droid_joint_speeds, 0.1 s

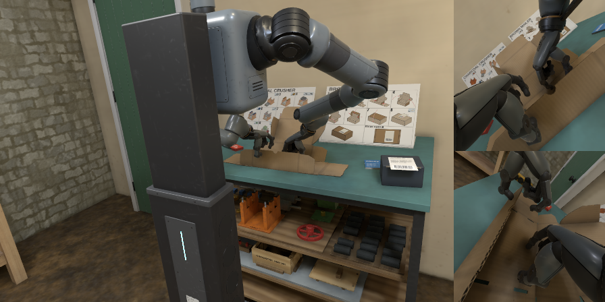R joints 48 44 -78 90 79 -32 -27, 526 -50 19, 1 0 -100, 26 96 1, 31, tips 17 14 123, 27 80 125, 6 44 75, -13 40 66. L joints 26 48 -81 111 -24 -60 95, 462 60 61, 27 -4 -96, -95 16 -27, 29, tips 18 -15 108, 27 -78 109, 6 -44 75, -13 -40 67. Torso joints 760. Base. Camera -665 -506 482, 79 53 -30, 53 -84 -10

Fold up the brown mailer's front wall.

[0.00, 0.00, 0.00, 0.00, -0.01, 0.01, 0.01, 0.67, 0.000, 0.000, 0.000, 0.000, 0.000, 0.000, 0.000, 0.000, 0.000, 0.000, 0.000, 0.000, -0.01, -0.09, 0.05, -0.34, -0.25, 0.25, 0.19, 0.71, 0.000, 0.000, 0.000, 0.000, 0.000, 0.000, 0.000, 0.000, 0.000, 0.000, 0.000, 0.000, 0.003, 0.000, 0.000, 0.00]
